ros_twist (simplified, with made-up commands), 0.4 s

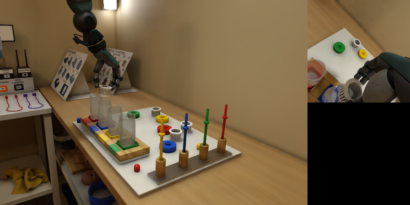R 469 35 210, -20 -1 -98, 98 4 -20, 46, tips 15 15 124, 21 75 125, 4 76 125. Base. Camera 137 -797 418, 53 80 -30, 84 -55 2

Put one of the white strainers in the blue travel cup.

twist: {linear: {x: -0.001, y: 0.002, z: -0.032}, angular: {x: 0.01, y: 0.01, z: -0.02}}
gripper: {position: 0.031}
thumb: {thumb_x: 0.000, thumb_y: 0.000, thumb_z: 0.000}
index: {index_x: 0.000, index_y: 0.000, index_z: 0.000}
middle: {middle_x: 0.000, middle_y: 0.000, middle_z: 0.000}
cmd_vel: {linear: {x: 0.000, y: 0.000}, angular: {z: 0.000}}
